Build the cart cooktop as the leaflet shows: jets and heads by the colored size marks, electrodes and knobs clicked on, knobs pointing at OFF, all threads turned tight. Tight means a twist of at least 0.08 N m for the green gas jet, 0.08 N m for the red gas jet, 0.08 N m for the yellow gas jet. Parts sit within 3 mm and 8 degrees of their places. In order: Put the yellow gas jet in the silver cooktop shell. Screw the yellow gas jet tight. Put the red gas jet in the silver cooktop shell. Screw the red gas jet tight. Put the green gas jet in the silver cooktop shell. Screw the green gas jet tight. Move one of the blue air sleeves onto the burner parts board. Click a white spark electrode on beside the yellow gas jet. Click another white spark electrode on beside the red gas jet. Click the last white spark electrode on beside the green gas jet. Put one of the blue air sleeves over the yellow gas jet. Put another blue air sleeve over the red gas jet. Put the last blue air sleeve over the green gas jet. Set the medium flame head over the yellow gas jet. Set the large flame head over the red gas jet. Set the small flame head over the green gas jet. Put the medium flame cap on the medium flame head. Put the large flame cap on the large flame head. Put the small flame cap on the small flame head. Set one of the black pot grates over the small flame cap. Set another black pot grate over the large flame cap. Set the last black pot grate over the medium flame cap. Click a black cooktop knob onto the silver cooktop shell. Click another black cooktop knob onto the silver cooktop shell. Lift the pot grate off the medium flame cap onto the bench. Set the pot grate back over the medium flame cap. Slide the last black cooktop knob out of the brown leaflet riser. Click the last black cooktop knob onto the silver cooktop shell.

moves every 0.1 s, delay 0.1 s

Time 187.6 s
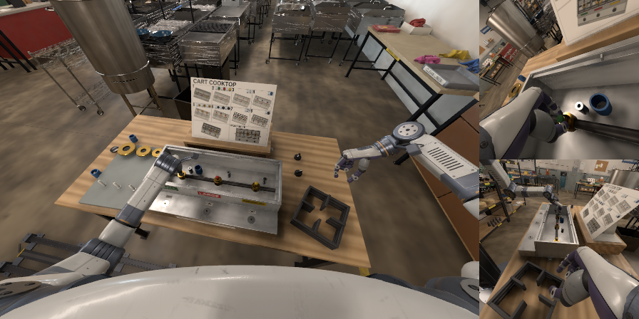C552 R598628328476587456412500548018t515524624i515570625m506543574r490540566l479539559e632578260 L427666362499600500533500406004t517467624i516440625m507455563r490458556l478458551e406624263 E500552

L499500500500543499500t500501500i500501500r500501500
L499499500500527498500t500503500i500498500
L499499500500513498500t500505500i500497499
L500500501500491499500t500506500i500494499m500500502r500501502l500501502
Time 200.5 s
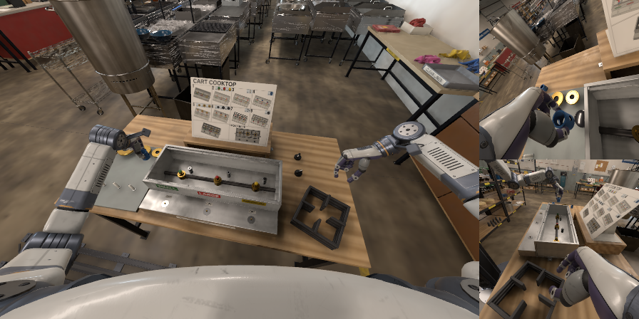C552 R598628328476587456412500548018t515524624i515570625m506543574r490540566l479539559e632578260 L390639369500600500534500406018t515476624i515431625m507455562r490458556l478458551e387609266 E500552

L464542499
L467542500
L471539499501501501500
L481532499
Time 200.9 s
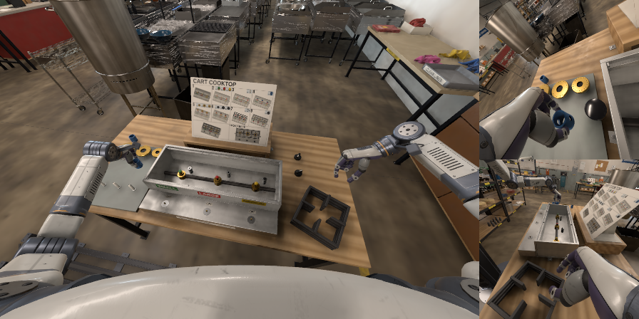C552 R598628328476587456412500547018t515524624i515570625m506543574r490540566l479539559e632578260 L375655369501600500533500406018t515476624i515431625m507455562r490458556l478458551e386609263 E500552

L490525499
L498515500
hold
hold
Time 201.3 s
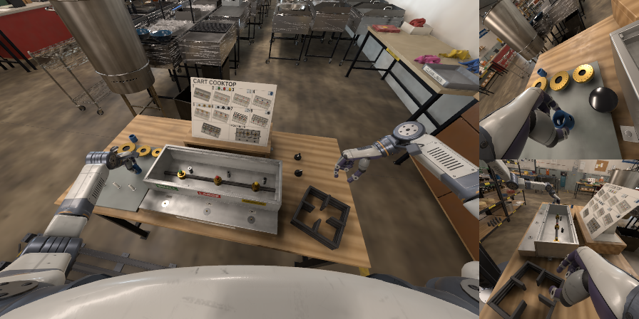C552 R598628328476587456412500547018t515524624i515570625m506543574r490540566l479539559e632578260 L369666369500600501532501405018t515476624i515431625m507455562r490458556l478458551e388611264 E500552

hold
L500501500
L500503500
L500505501
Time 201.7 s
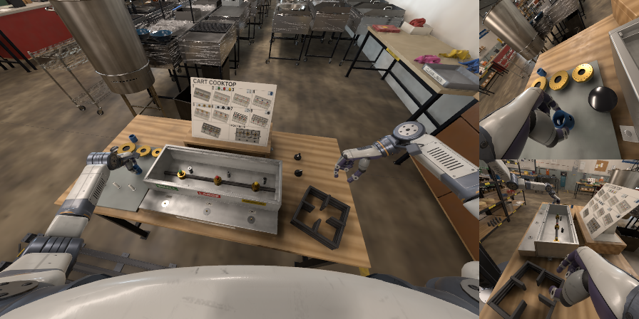C552 R598628328476587456412500547018t515524624i515570625m506543574r490540566l479539559e632578260 L369666369500600501532501405018t515476624i515431625m507455562r490458556l478458551e388611264 E500552

L500505501
L500505500
hold
hold
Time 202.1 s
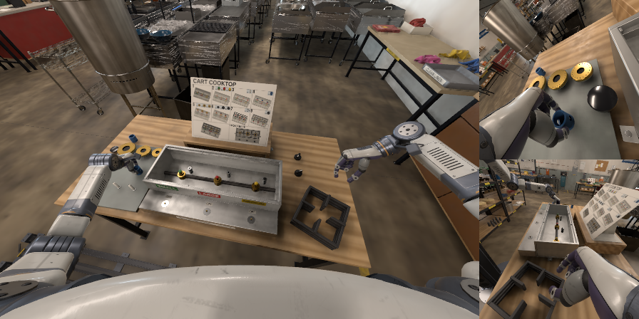C552 R598628328476587456412500547018t515524624i515570625m506543574r490540566l479539559e632578260 L369668369500600501532501405018t515476624i515431625m507455562r490458556l478458551e389611264 E500552

L500500500
hold
hold
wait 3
L500500500t500493499i501507499
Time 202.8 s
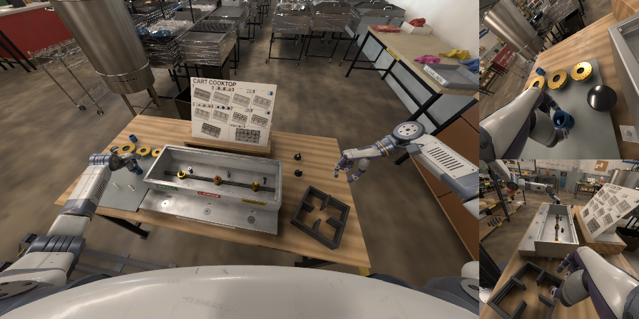C552 R598628328476587456412500547018t515524624i515570625m506543574r490540566l479539559e632578260 L369668369500600501532501405018t515476624i515431625m507455562r490458556l478458551e389611264 E500552

L500499500t500499500i500501500
Lt500502500i500498500
Lt500504500i500496500
Lt500507500i500493500m500501502r500501502l500501501
Lm500501506r500500504l500501504
Lm500502507r500501503l500501503
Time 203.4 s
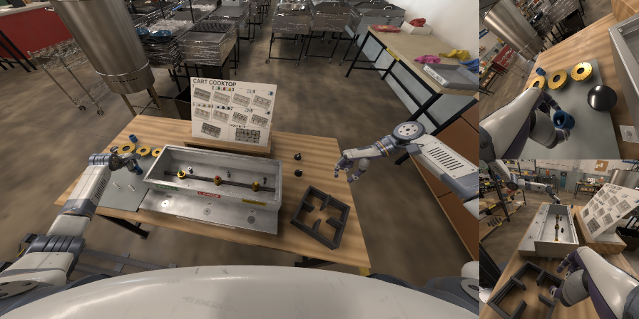C552 R598628328476587456412500547018t515524624i515570625m506543574r490540566l479539559e632578260 L369668369500600501532501405024t514480624i515427625m507455563r490458556l478459551e389611264 E500552

Lt501501500m500501507r500501506l501501505
L500498500m500500506r500501505l500500503
L500490500l500500503
L500481500r500500502l500500502
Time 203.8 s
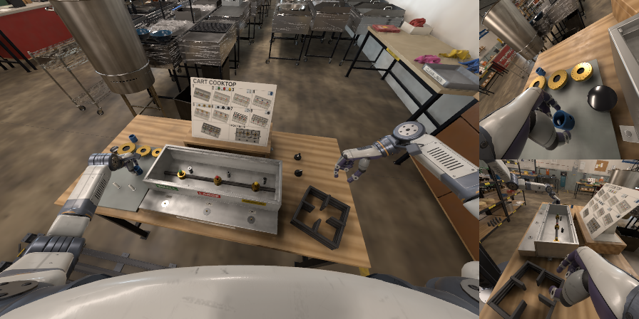C552 R598628328476587456412500547018t515524624i515570625m506543574r490540566l479539559e632578260 L369668369500600501532501405029t515484624i514423626m507457570r490459562l478460555e389611264 E500552

L500476500r500500502
L500478500m500500501
L500486500l501500501
hold
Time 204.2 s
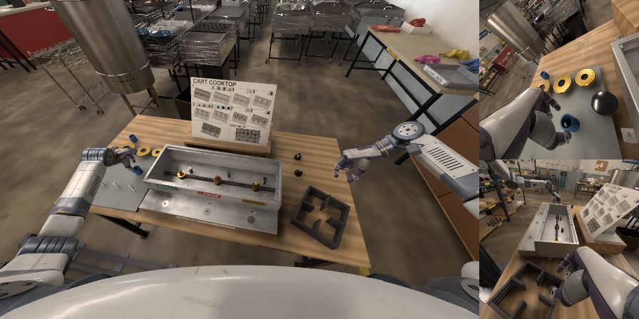C552 R598628328476587456412500547018t515524624i515570625m506543574r490540566l479539559e632578260 L370660369500600501532501405029t515484624i514423626m507456573r490460565l478460558e386609263 E500552

hold
Ll500501501
hold
Lt500503501i501496501m499500504
Lt500511501i503486501m498495522
Lt500521500i505479500m498472544
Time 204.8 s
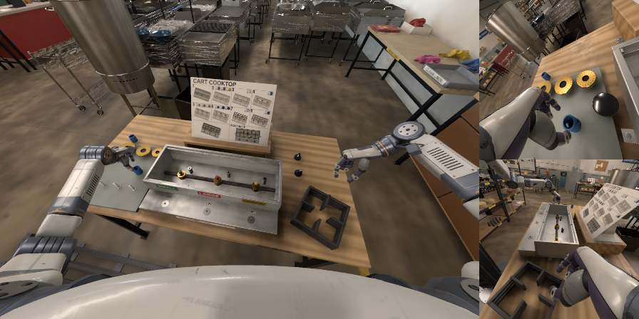C552 R598628328476587456412500547018t515524624i515570625m506543574r490540566l479539559e632578260 L369658369500600501532501405030t515484625i515422626m506457575r490460566l479461560e386609263 E500552

Lt500524498i506478498m500446545
Lt500519497i503489498m502448528
Lt500510498i504492498m501462508
Lm501483500
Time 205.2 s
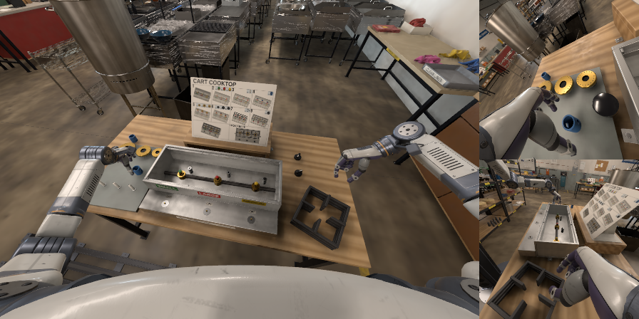C552 R598628328476587456412500547018t515524624i515570625m506543574r490540566l479539559e632578260 L369658369500600501532501405089t515509624i521398625m506411625r490460566l479461560e386609263 E500552

hold
Li501499500
L500498499t500495502i500508502m500506500
L501491497500502500500t500488501i500516501m500512500
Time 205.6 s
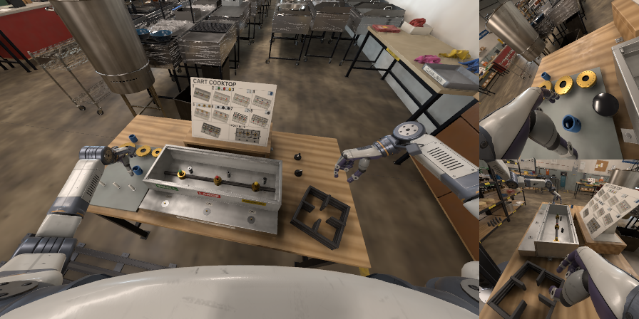C552 R598628328476587456412500547018t515524624i515570625m506543574r490540566l479539559e632578260 L369658369500600501532501405096t515512623i524394624m506394625r490460566l479461560e386609263 E500552

L501484491499505500500t500488501m500512500
L503489475499510500500t500488501i500510500m500512500
L504499458499513500500t500493500i500512500m500512500
L506508450500514499500i500513500m500512500
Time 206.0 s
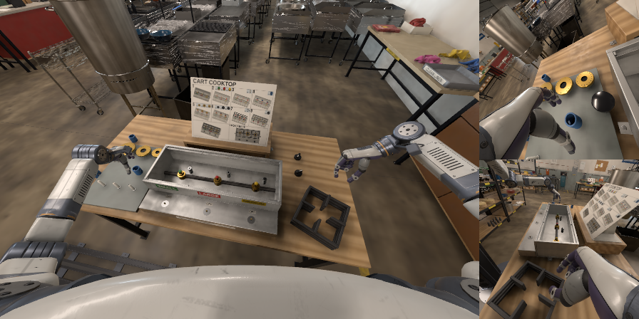C552 R598628328476587456412500547018t515524624i515570625m506543574r490540566l479539559e632578260 L370654366500600500528500404080t515502624i523410625m506406625r490460566l479461560e382607258 E500552

L505512453500513499500t500498498i500511500m500512500
L504516466499509500500t500491500i500512500m500512500
L503517480499505500500t500488500i500511500m500512500
L502512491t500489500i500506500m500507500
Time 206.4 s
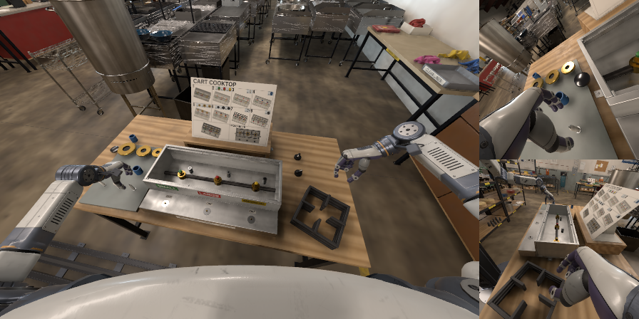C552 R598628328476587456412500548018t515524624i515570625m506543574r490540566l479539559e632578261 L372658347499600500508500400055t515494625i523425626m506423625r490460566l479461560e376603241 E500552

Lt500490500i500504500m500505500
Lt500489500m500503500
Lt500499500i500502500
Lt500495499i500503499m500505499r500500499l500500499
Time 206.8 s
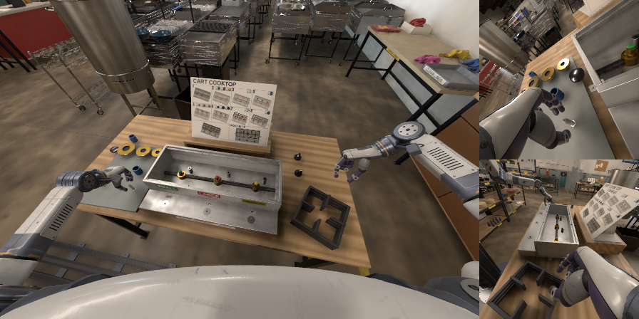C552 R598628328476587456412500547018t515524624i515570625m506543574r490540566l479539559e632578260 L372661344500600500507500400036t515482625i523432626m506431625r490460566l479461560e376604238 E500552

L500501500t500499500i500500499m500501500r500501500l501500500
L500509499t501492499i500502499m500502499r500500499l500500499
L500517499501501500500t500496500i500503500m500504500r500500501l500500501
L500521499t500495500i500503501
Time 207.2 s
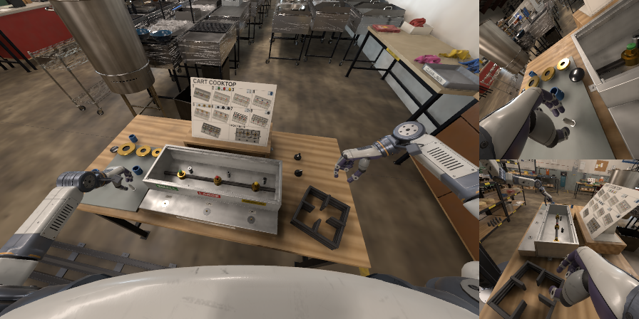C552 R598628328476587456412500547018t515524624i515570625m506543574r490540566l479539559e632578260 L372662344500600499507499400027t515476624i523434625m506434625r490460566l479461559e376604238 E500552

L500519500t499496501
L500512500t500496500i500504500m500504500
L500505500t500495500i500505500m500504500
Lt500494500i500505500m500504501
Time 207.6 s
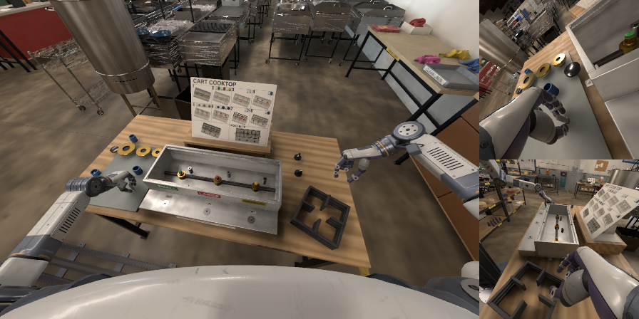C552 R598628328476587456412500547018t515524624i515570625m506543574r490540566l479539559e632578260 L372670344500600500506500400017t515470625i523438625m506439625r490460566l478461560e378607239 E500552

Lt500495500i500505500m500504500
Lt500495500i500505500m500505500
Lt500495500i500506500m500506500
Lt500499500i500501500m500505500
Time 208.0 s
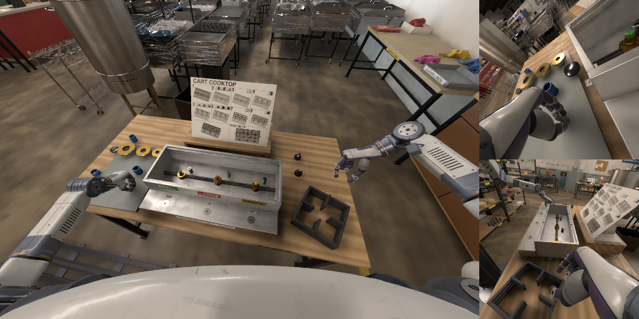C552 R598628328476587456412500547018t515524624i515570625m506543574r490540566l479539559e632578260 L372670344500600500506500400007t515465625i524443626m506443625r490460566l478461560e378607239 E500552

Lt500494498i499503499m500502499r500500499l501500499
Lt501487495i499505497m499503496r500500497l501500498
Lt501485495i499506498m499504497l501500497
L500498500t501487496i499506497r500500497
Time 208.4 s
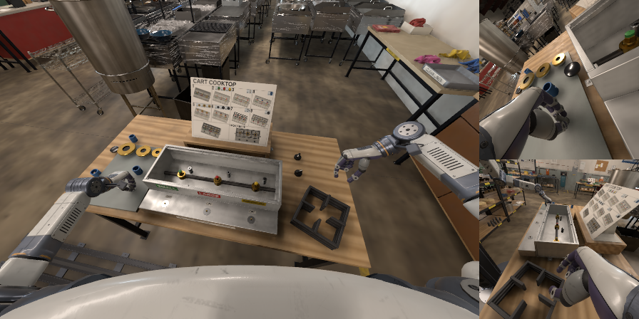C552 R598628328476587456412500547018t515524624i515570625m506543574r490540566l479539559e632578260 L372670344500600500506500400004t515464625i524444626m506445626r490460565l479461559e378607239 E500552

L500489500i498509497m500505498r500500497l501500497
L500477500r500500497
L503463500500501500500t502488496r500500497l501500498
L507454500500502500500m500505498r500500497l500500498
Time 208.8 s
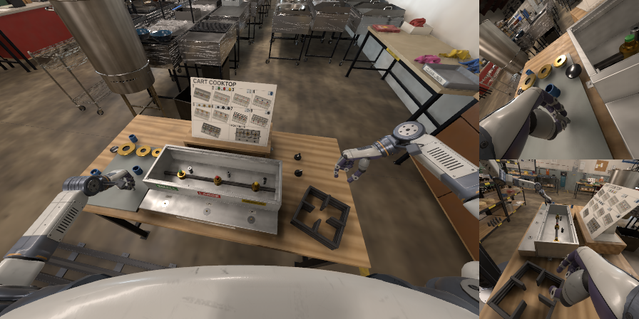C552 R598628328476587456412500547018t515524624i515570625m506543574r490540566l479539559e632578260 L372666343500600500506500400002t515462624i525444626m506447625r490460562l479461556e377605238 E500552

L512449501500504500500t502487496l500500498
L519448501500506499500t502485495i497510496m500506497r500499497l500500498
L530454502499509499500t502484494i497511496l500499498
L540464503499512500500
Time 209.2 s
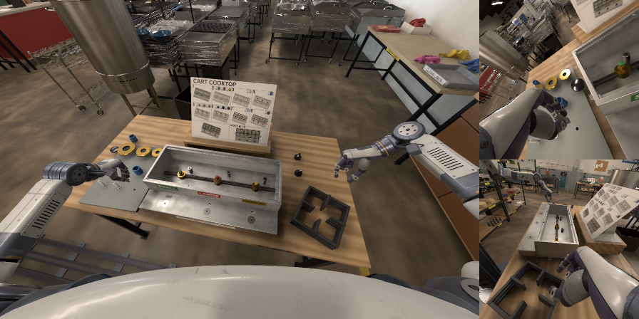C552 R598628328476587456412500547018t515524624i515570625m506543574r490540566l479539559e632578260 L377645344500600501501501400002t515462624i525444626m506447625r491460559l479461553e371597237 E500552

L550478504500515500500r499499499
L554490504500516500500r499499499l500499499
L557498503500516499500
L558500504500516499500
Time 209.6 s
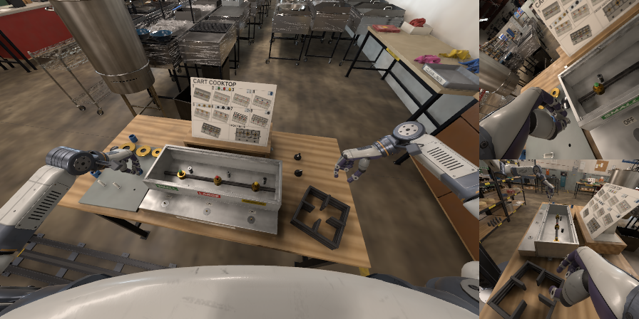C552 R598628328476587456412500547018t515524624i515570625m506543574r490540566l479539559e632578260 L393635344500600501484500401001t515462624i525444626m507447625r490459557l479460552e370595242 E500552

L558500504500516499500t503484494i497512495r500498499l500499499
L558500504500517500500
L557500504500516500500
L557500504500516500500
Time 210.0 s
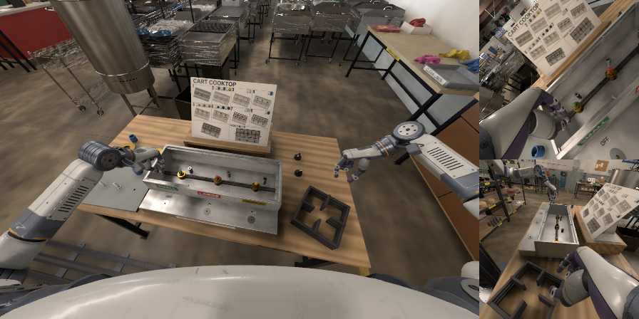C552 R598628328477587456412500547018t515524624i515570625m506543574r490540566l479539559e632578260 L417635346500600500462500408001t515462624i525445626m507447625r490458556l478459551e375600251 E500552

L558499503500516499500
L558499503500516499500e527518529
L558500504500516500500
L558500504500516500500
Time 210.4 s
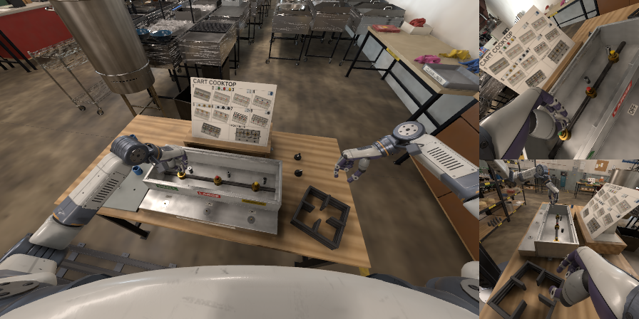C552 R598628328477587456412500547018t515524624i515570625m506543574r490540566l479539559e632578260 L444635347500600500439500421001t515462624i525445626m507447625r490457556l478458550e384607263 E500552

L557500504500516500500
L557500503500516499500
L558500503500516499500
L558499503500516500500
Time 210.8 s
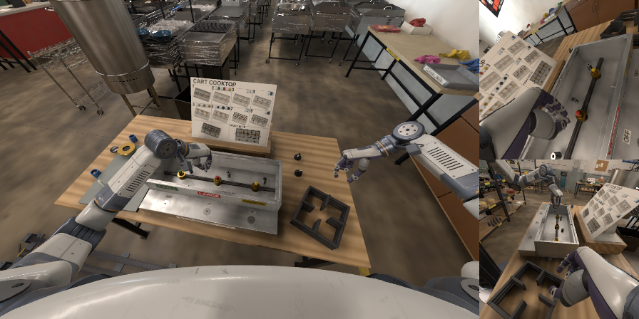C552 R598628328477587456412500547018t515524624i515570625m506543574r490540566l479539559e632578260 L468635348500600500423500437001t515462624i525445626m507447625r490457556l478458550e397612275 E500552

L558499504501516500500
L557500504501516499500
L557500503500516499500
L558499503500516500500
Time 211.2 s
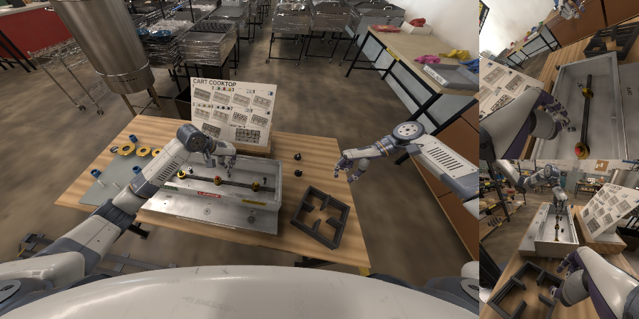C552 R598628328477587456412500547018t515524624i515570625m506543574r490540566l479539559e632578260 L491635349500600501410500456001t515462624i525445626m507447625r490457556l478458550e413613287 E500552

L558499504500516500500
L557502504500516500500t504484494i495512495
L553511503500515499500
L547523503501513499500
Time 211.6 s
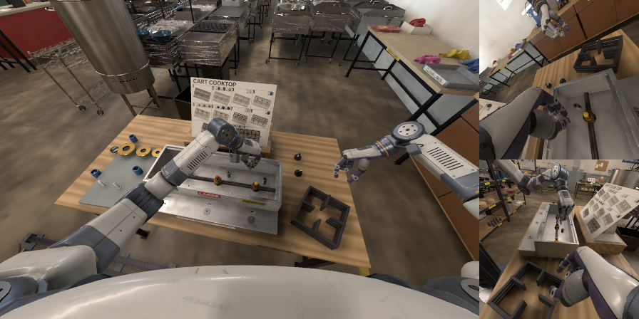C552 R598628328477587456412500547018t515524624i515570625m506543574r490540566l479539559e632578260 L515635350500600500402500478001t515462624i525445626m507447625r490457556l478458550e431610298 E500552

L533535502501509499500
L520541501501505500500t502484494i498513495m500503499
L509538500500503500500
L503527501
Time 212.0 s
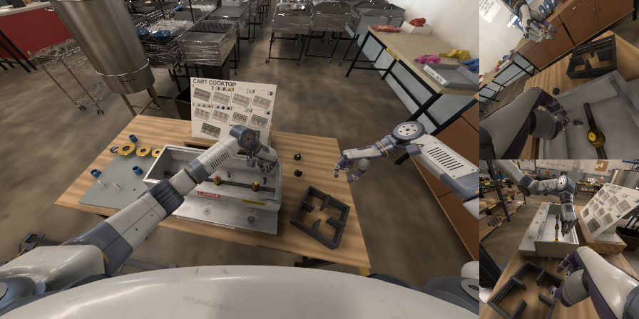C552 R598628328476587456412500547018t515524624i515570625m506543574r490540566l479539559e632578260 L530648351500600500400500493001t517462624i523443626m506448624r490457556l478458550e445610299 E500552

L500514501t501484494i497514494
hold
hold
hold
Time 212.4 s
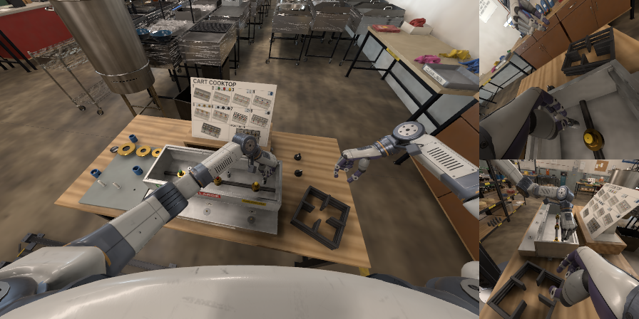C552 R598628328476587456412500547018t515524624i515570625m506543574r490540566l479539559e632578260 L531655351500600500400500494001t517462624i524444626m507448625r490457556l478458550e447611298 E500552

L499501501500500498500
L499502502499500494500
L498504502499500494500
L498505502500500496500
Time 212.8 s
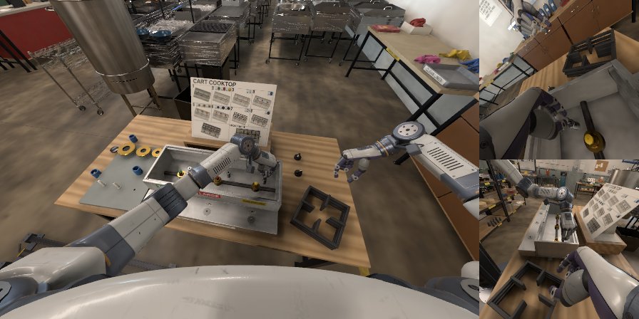C552 R598628328476587456412500547018t515524624i515570625m506543574r490540566l479539559e632578260 L531656351504600500400504494001t517462624i524444626m507448625r490457556l478458550e446612297 E500552

L500505501
L501506500
L501506499
L500506500t500484494
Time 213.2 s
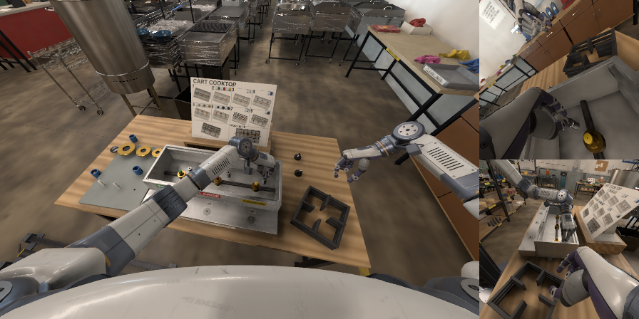C552 R598628328476587456412500547018t515524624i515570625m506543574r490540566l479539559e632578260 L531658352507600500400507494001t517462624i524444626m507448625r490457556l478458550e446613296 E500552

L499506500
L500506500
L500506500
L500505500
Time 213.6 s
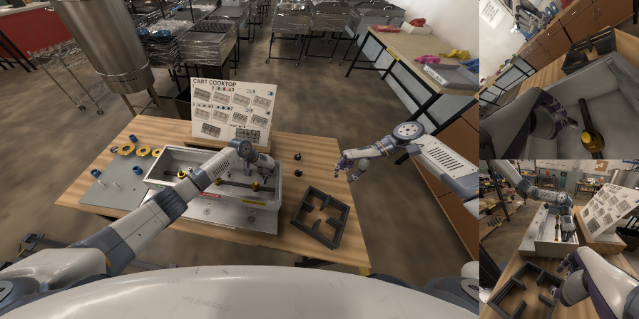C552 R598628328476587456412500547018t515524624i515570625m506543574r490540566l479539559e632578260 L531660352507600500400507494001t516462624i524444626m507448625r490457556l478458550e446613296 E500552

hold
hold
Lt500483493i497515494
L500502500t501477490i496517492m499506496
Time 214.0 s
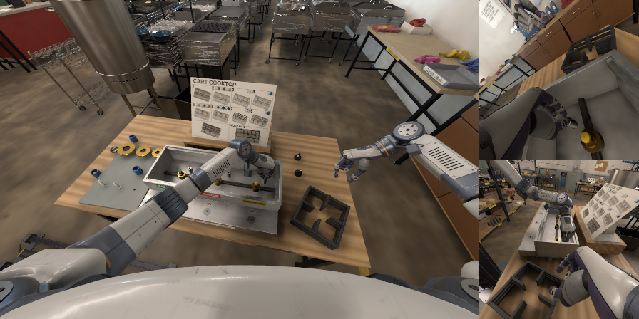C552 R598628328476587456412500547018t515524624i515570625m506543574r490540566l479539559e632578260 L531661352507600500400507494001t516462624i524444626m507448625r490457556l478458550e447613296 E500552

Li495518492m499507496
L500504500t503476489i496514494m499511494
L500505500
L499507500
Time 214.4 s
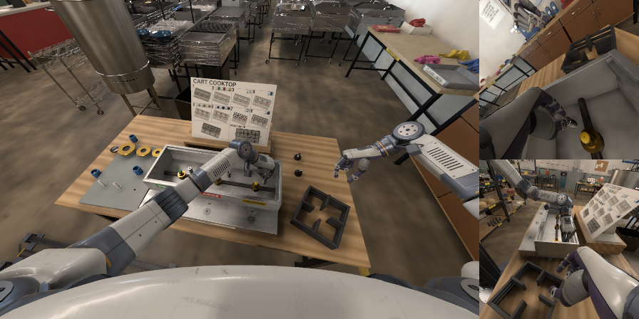C552 R598628328476587456412500547018t515524624i515570625m506543574r490540566l479539559e632578260 L531662352508600500400507494001t515461624i522443626m506448624r490457556l478458550e447613296 E500552

L499510499
L500511499t501478490i494516493m499504498
L500512500499500501500
L501512499
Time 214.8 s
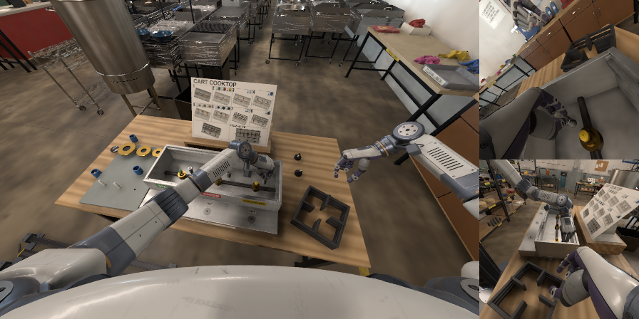C552 R598628328477587456412500547018t515524624i515570625m506543574r490540566l479539559e633578261 L531663352508600500401508494000t516459623i526444626m506452622r490457556l478458550e447614296 E500552

Li497516494m500505498
hold
L502502501
hold
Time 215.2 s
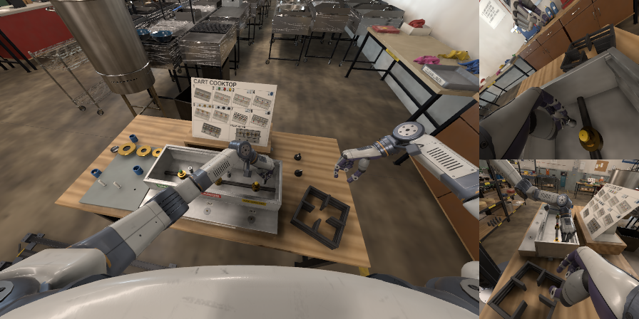C552 R598628328477587456412500547018t515524624i515570625m506543574r490540566l479539559e633578261 L531663352508600500400508494000t516459623i526444626m506453622r490457556l478458550e447613296 E500552

L502502500500500500500
hold
hold
hold
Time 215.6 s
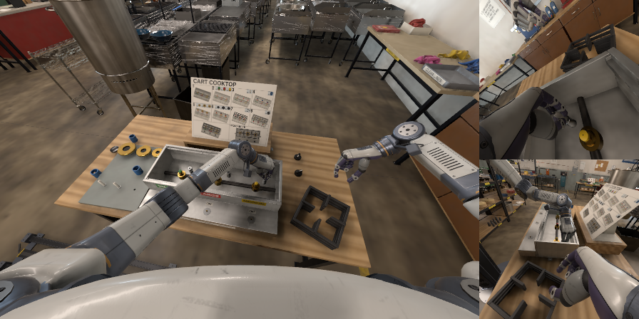C552 R598628328476587456412500547018t515524624i515570625m506543574r490540566l479539559e633578260 L531662352507600499400507494000t516459623i526444626m506453622r490457556l478458550e447614296 E500552

Lt502482492i495512495m500503498r500500501l500500501
L502501499t501494497i497504497m500494500r500501502
Lt499509501i498493499m501484502r500501505l501502504
Lt499515502i500489500m501482503r500502505l501502505
Lt499517502i500490500m501480504r500501504l500502505
Lt500510501i499493500m500485503l500501505
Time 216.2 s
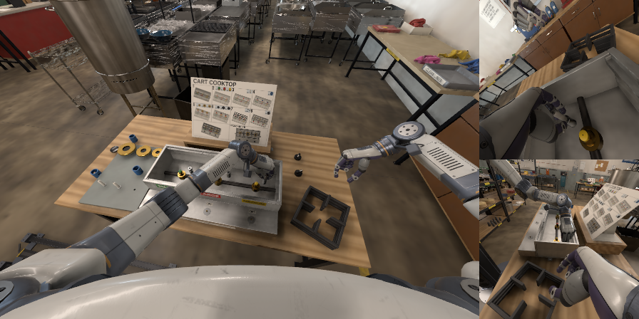C552 R598628328477587456412500547018t515524624i515570625m506543574r490540566l479539559e633578260 L531662351508600500400508494017t515468624i525436626m507438624r490459561l479460554e447614295 E500552

L501501501t500503500i499498500m500495501r500500502l500501504
Li499500500m500501500r500500502l500500505
Lt500499500i500501500m500504500r500500502l500500505
Lr500500502l500499505
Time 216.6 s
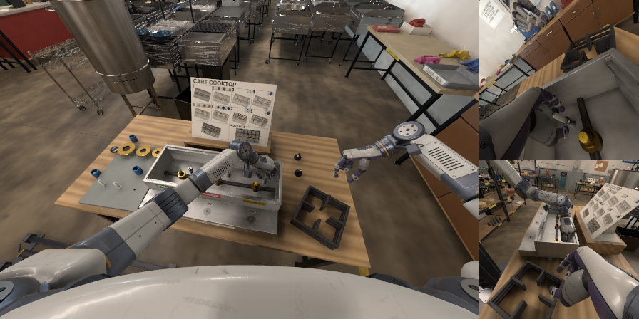C552 R598628328476587456412500547018t515524624i515570625m506543574r490540566l479539559e632578261 L531662351508600500400508494028t515474624i524432626m507431626r490459564l479462559e447614295 E500552

L500501501499500501500
Lr500501501
Lr500501501
L500500502
L500491502
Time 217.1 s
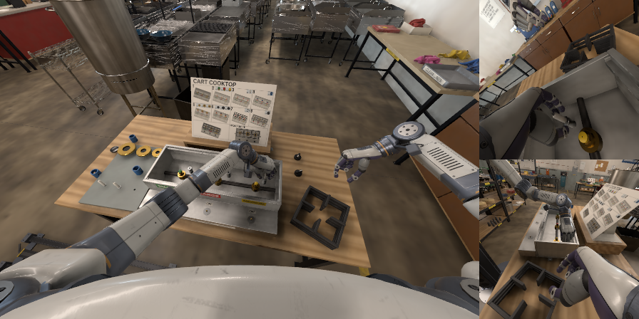C552 R598628328476587456412500547018t515524624i515570625m506543574r490540566l479539559e632578261 L531662351507600500400507494027t515474624i524432626m507433626r490459566l479461562e447614295 E500552

L499479502
L494466501500497500500l500500499
L486459499500494500500
L473464498499490500500l500500498
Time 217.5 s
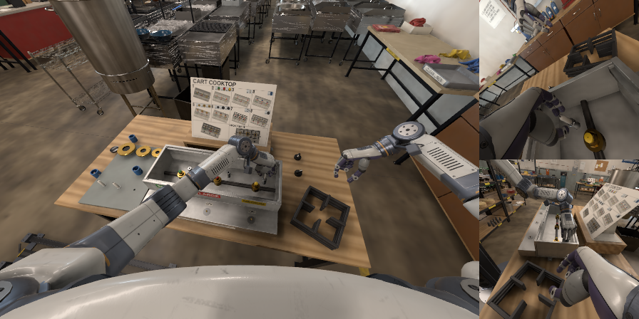C552 R598628328476587456412500547018t515524624i515570625m506543574r490540566l479539559e632578260 L530655352507600500401507492027t515474624i524432626m507433626r490460566l479461563e444613296 E500552

L460474498499486501500l500500498
L451488498499483501500
L446496498500482501500l500500498
L444500497499482501500
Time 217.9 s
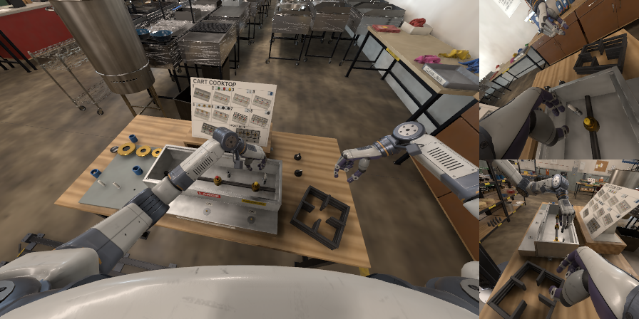C552 R598628328476587456412500548018t515524624i515570625m506543574r490540566l479539559e632578260 L516643351506600501404506474027t515474624i524432626m507433626r490460566l479461561e430614293 E500552

L444500497499481501500
L445500497499481501500
L444500498500481501500
L444500498500482501500
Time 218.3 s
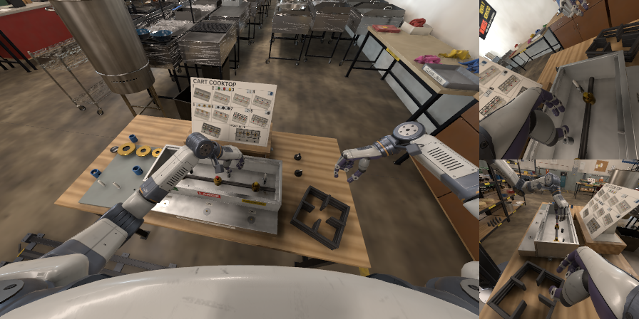C552 R598628328476587456412500548018t515524624i515570625m506543574r490540566l479539559e632578260 L495643351505600501412505452027t515474624i524432626m507433626r490460566l478461559e413617283 E500552

L444500498500482501500
L444500498499481501500
L445500497499481501500
L444500497500481501500
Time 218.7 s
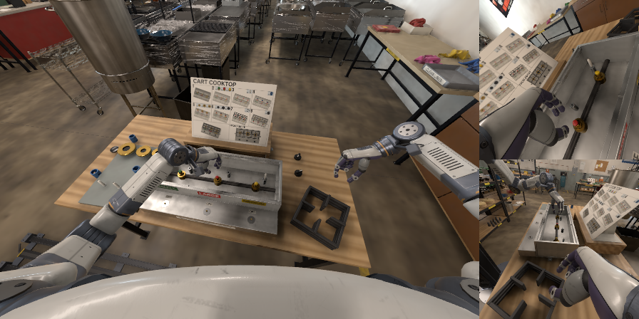C552 R598628328476587456412500548018t515524624i515570625m506543574r490540566l479539559e632578260 L472643350504600503428505431027t515474624i524432626m507433626r490460566l478461559e399616272 E500552

L443500498500481501500
L444500498499482501500
L444501498499481501500e481492474
L444500498500481501500
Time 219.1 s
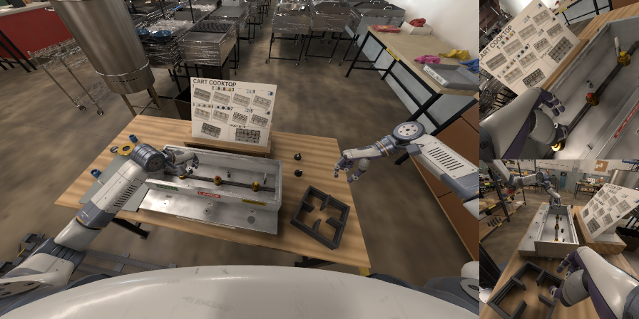C552 R598628328476587456412500548018t515524624i515570625m506543574r490540566l479539559e632578260 L446643349502600503453503412027t515474624i524432626m507433626r490460566l478461559e388612261 E500552

L445500497500481500500
L444499498499482500500
L443500498499481501500
L444500498499481501500
